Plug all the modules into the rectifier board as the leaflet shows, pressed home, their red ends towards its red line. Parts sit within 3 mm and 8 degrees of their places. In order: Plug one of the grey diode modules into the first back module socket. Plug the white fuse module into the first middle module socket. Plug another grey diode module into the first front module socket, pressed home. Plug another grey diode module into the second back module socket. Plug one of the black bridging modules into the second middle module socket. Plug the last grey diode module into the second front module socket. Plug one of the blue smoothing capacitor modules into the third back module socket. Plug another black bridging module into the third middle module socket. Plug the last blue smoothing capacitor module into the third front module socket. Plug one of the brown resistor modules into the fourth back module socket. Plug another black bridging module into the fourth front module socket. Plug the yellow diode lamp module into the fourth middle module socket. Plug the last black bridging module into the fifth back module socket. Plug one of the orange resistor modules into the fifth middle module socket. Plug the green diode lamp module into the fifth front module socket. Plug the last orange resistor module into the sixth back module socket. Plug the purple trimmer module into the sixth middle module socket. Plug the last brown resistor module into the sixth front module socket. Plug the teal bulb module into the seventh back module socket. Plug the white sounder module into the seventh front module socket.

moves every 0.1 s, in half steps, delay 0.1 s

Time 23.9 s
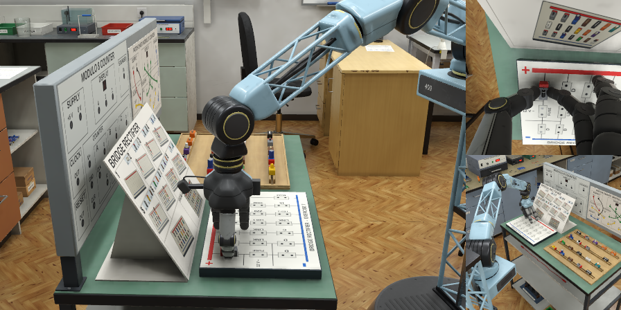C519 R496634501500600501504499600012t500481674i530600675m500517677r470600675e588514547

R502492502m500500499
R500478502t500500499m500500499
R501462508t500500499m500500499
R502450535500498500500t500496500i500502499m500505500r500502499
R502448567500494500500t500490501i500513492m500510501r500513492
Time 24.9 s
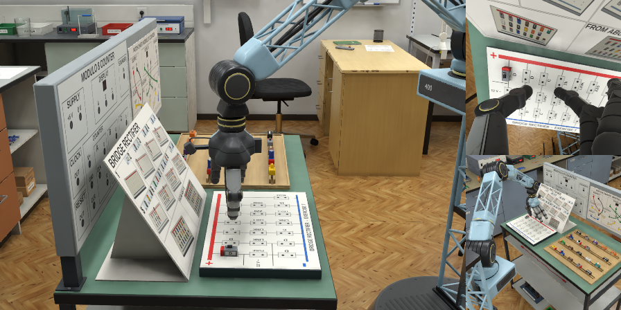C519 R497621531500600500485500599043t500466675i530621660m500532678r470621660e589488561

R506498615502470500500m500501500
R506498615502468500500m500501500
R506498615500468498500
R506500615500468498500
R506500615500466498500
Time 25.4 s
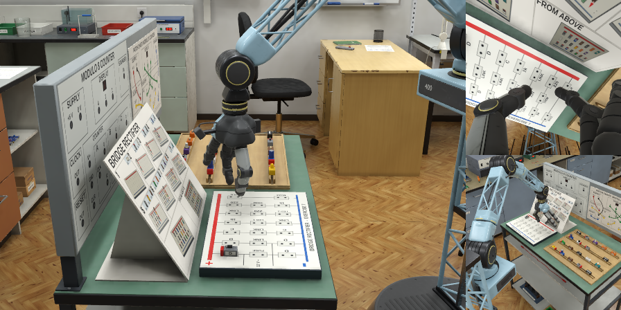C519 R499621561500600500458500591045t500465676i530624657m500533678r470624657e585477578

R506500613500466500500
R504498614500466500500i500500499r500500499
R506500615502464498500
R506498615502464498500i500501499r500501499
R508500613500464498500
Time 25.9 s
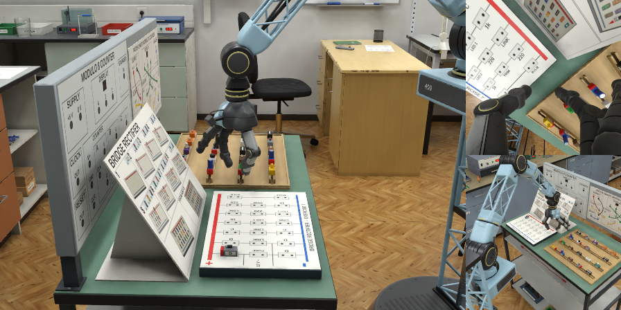C519 R500621591500600500431500572045t500465676i530624657m500533678r470624657e581470598

R506498615500464500500
R506500615500464500500
R506500613500466498500
R506498615500468500500
R506498615500468500500
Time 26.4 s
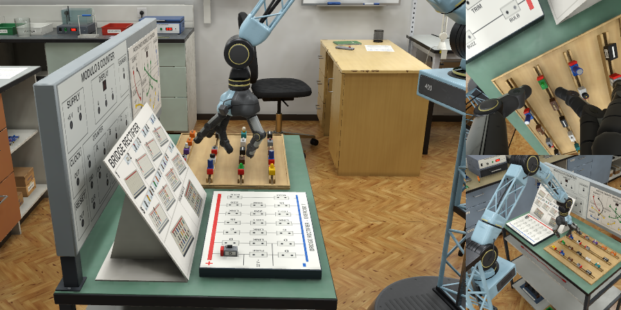C519 R501621621500600500411500546045t500465676i530625657m500533678r470625657e578466619

R506500615500468500500
R506502613500468498500
R506500615500470498500
R506500613500472500500
R506502615500474500500
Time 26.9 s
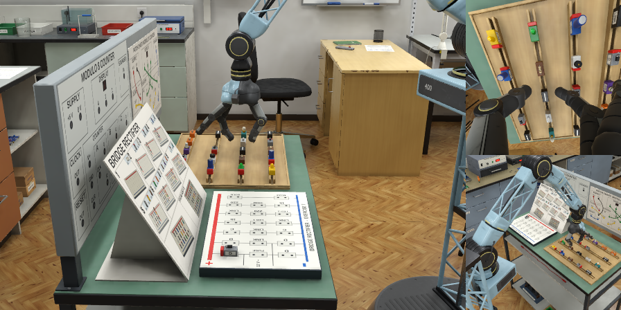C519 R503621651500600500402500519045t500465676i530625657m500533678r470625657e578465640

R506504613500476500500
R507508609500482500500
R505514596500488500500
R503526564500494500500
R501530531
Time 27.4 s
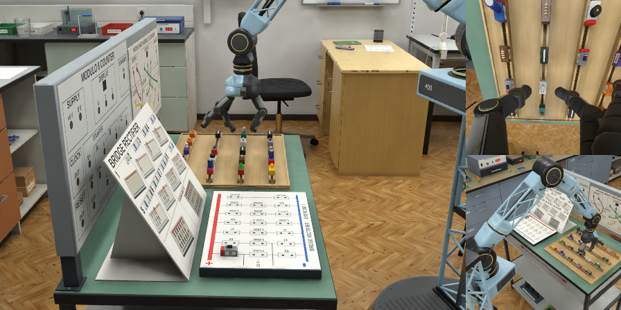C519 R504624676500600500400500504045t500465676i530625657m500533678r470625657e578468657

R501522508
hold
hold
hold
R500516498t500501500m500498500
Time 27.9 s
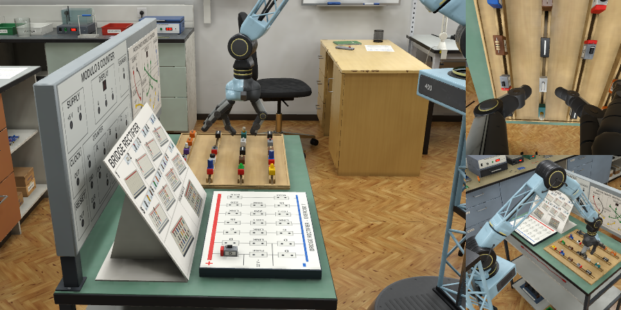C519 R504627677500600500400500504045t500465676i530625657m500533678r470625657e576470658

R500530498t500505500m500495500
R500534500t500508500m500491500
R500528500t500510500m500489500
R502516500t500511500m500489500
Rt500511500m500489500
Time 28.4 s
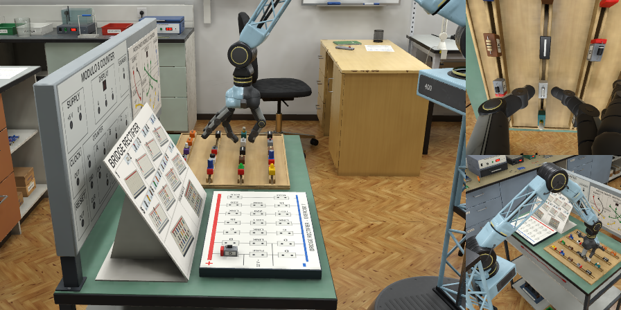C519 R504634677500600500400500504024t500474676i530625657m500522678r470625657e573474659

R500500500t500509500m500495500
Rt500504500m500495500
Rt500505498i500499501m500488496r500499501
Rt500518491i500494505m500468483r500494505
Rt500529484i500493506m500454470r500493506
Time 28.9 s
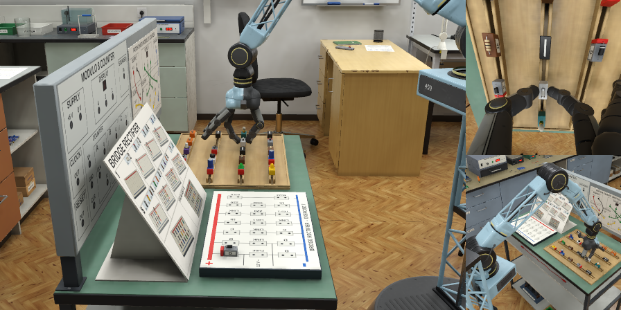C519 R504634677500600500400500504012t500480676i530623658m500516678r470623658e573474659

Rt500528486i500492506m500458474r500492506
R500496500t500529485i500492506m500457473r500492506
R500482500t500530485i500492506m500455472r500492506
R501464494500502500500i500492505r500492505
R502450468i500492505r500492505
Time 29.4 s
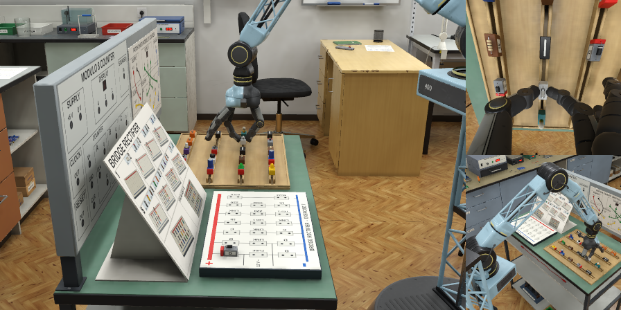C519 R504630677500600500400500505011t500481675i530611667m500515677r470611667e575472658

R502444435500506500500t500529485i500492505m500456472r500492505
R503456405502512498500i500492505r500492505
R504474391500520498500i500492505m500456473r500492505
R503490385500524498500i500492504r500492504
R506496387500526498500
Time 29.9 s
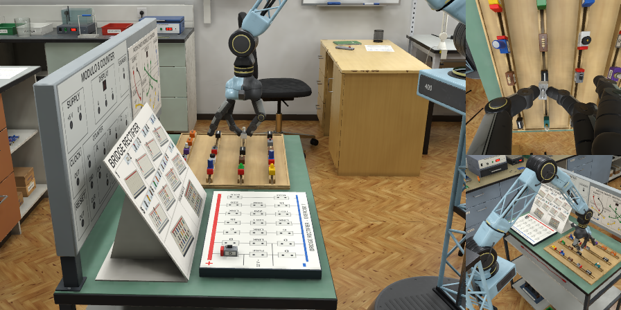C519 R505621654500600500402500518011t500481675i530599675m500515677r470599675e579464642

R505498385500528500500
R505498385498530500500i500498501r500498501
R505500385498530498500
R505500385500532498500
R505500385500534500500
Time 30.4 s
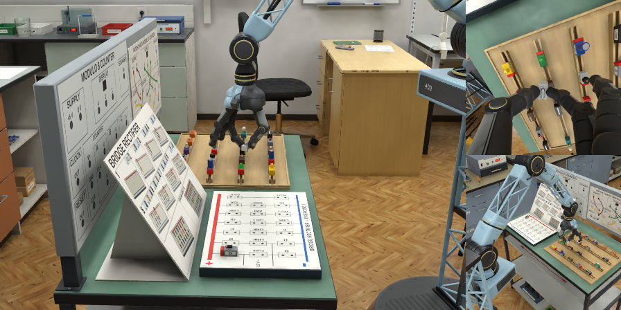C519 R506621623502600500410502544011t500481675i530595676m500515677r470595676e580464621

R505500385498534500500
R504500387498534500500
R505500385498534500500
R505500385500536500500
R505500385500536500500
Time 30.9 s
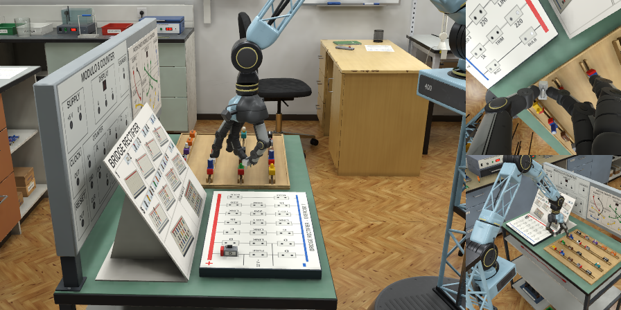C519 R508621593502600498429502570011t500481675i530595676m500515677r470595676e583466600

R505500385498536500500
R505500385498536500500
R504500387498534500500
R505502385498534502500
R504500387498534502500
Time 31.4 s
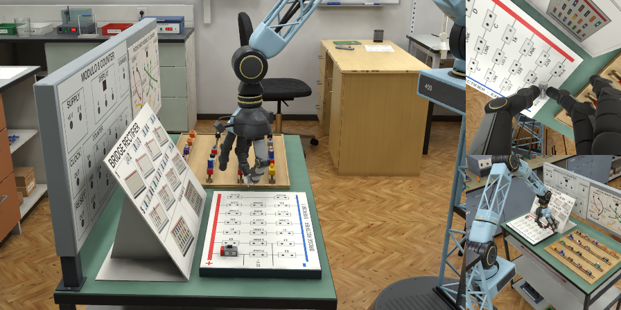C519 R509621563501600497455504589011t500481675i530595676m500515677r470595676e588471581

R507500385498534500500
R505500385498532500500
R503500385498530502500
R504500387500530502500
R505500385498528502500
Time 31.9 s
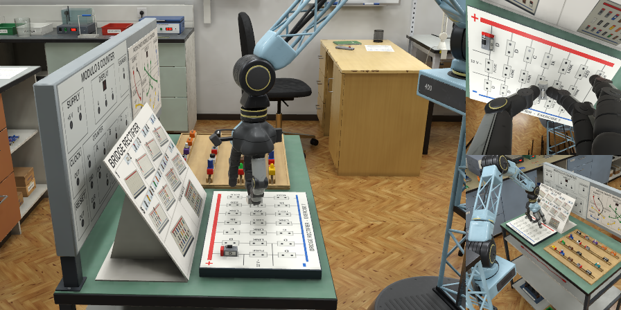C519 R510621533500600495484504599011t500481675i530595676m500515677r470595676e595479563

R505506385498526502500
R504508387498524502500
R505516393500518500500
R505524405500512500500
R503534438498506502500
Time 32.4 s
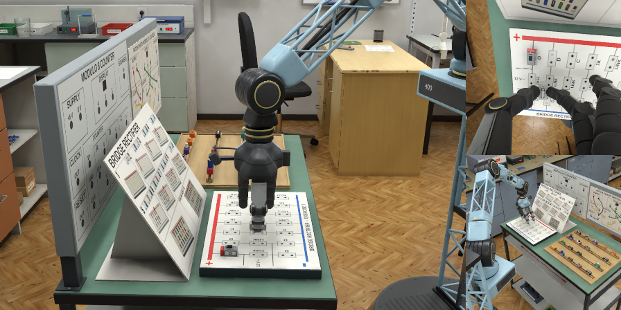C519 R512624504499600496503504600011t500481675i530595676m500515677r470595676e599492549

R501536472498502502500
R499522494
R500508500
hold
hold
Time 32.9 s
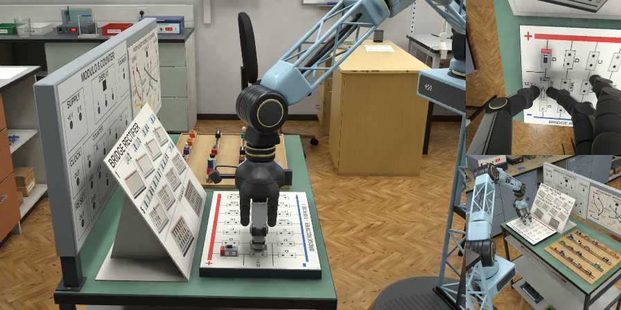C519 R512629500499600495504505600011t500481675i530595676m500515677r470595676e599496547

R498502500502500500500
R498504500506500499500
R500510500
R500518502
R499526504
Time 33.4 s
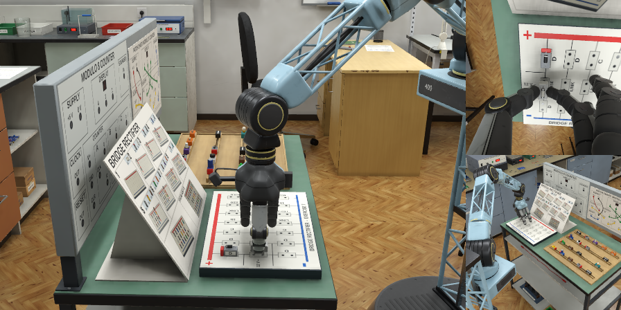C519 R512631500499600497503503600010t500482675i530595676m500515677r470595676e599499545

R500534502
R500544502t500530484m500453470
R500552502t500531483m500450467
R500554502t500532483m500447465
R502540498m500446464
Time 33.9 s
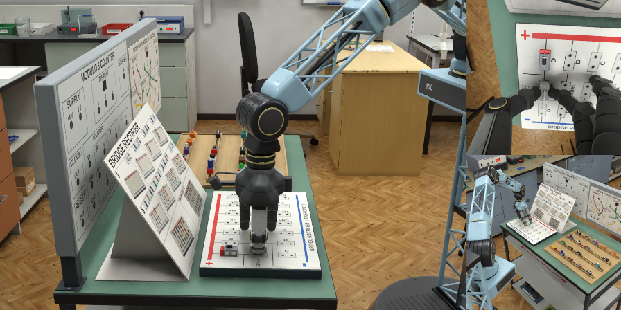C519 R511635500499600498504502600010t500483673i530595676m500517676r470595676e598501545

R504512501t500533482m500447465
R502496500
R502494500
hold
hold
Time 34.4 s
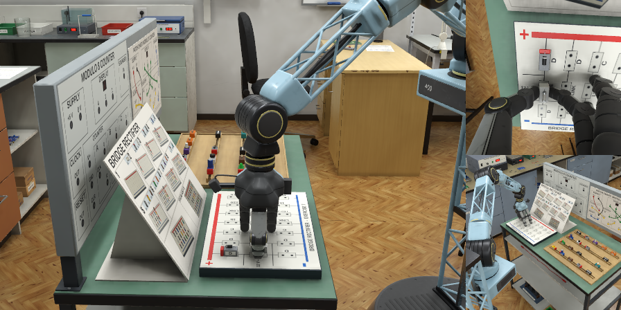C519 R511634500499600498504502600010t500483674i530595676m500516677r470595676e598501545

hold
R502496500
R502492500
R502486500
hold
hold
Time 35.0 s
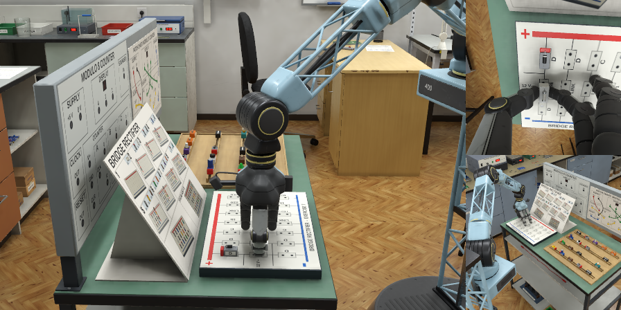C519 R512632500499600497503503600010t500483674i530595676m500516677r470595676e599499545

hold
hold
R500480500
R499462506
R498450534500498500500
R498456569502494500500
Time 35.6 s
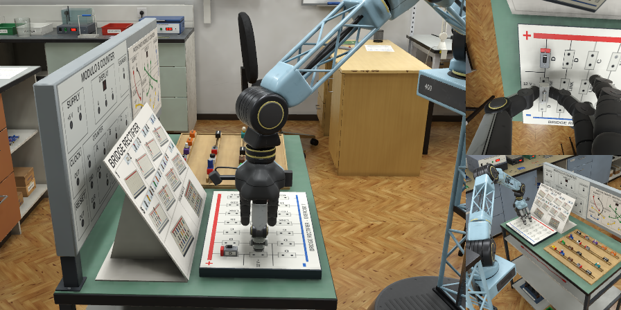C519 R512627501499600497503503600010t500483674i530595676m500516677r470595676e600494547

R495466597502486500500
R496480609502480498500
R495492617502476498500
R495498617502472498500
R495498617502470498500
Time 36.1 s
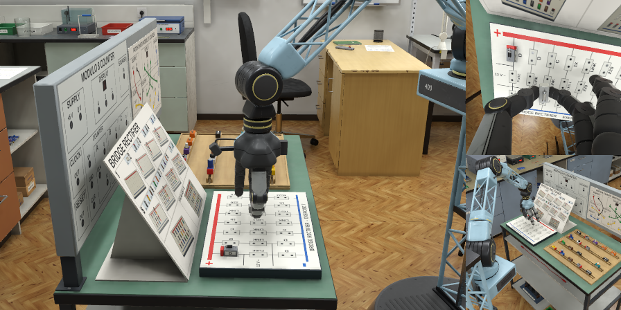C519 R510621528499600499487501599010t500483674i530595676m500516677r470595676e596480561

R495498617502470498500
R495498615504468499500
R495500615504466501500
R497498615504466501500
R497498617504466499500
